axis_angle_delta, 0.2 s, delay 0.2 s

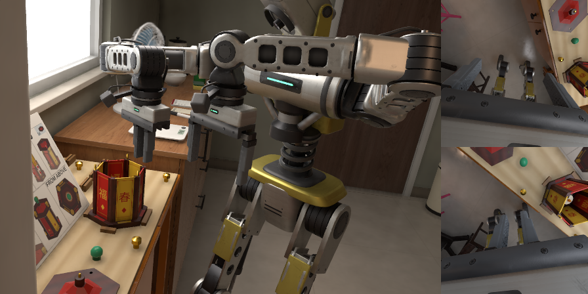R 394 -143 1007, 0 0 -100, -2 -100 0, 22. L 416 89 1073, 0 0 -100, 0 -100 0, 110. Base. Camera 960 534 1373, -73 -59 -35, -66 74 12

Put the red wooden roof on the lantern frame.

right position: 2.7 0.5 -3.4; rotation: 0.01 0.01 -1.00 1.5; gripper: 3.8
left position: 0.0 0.0 0.0
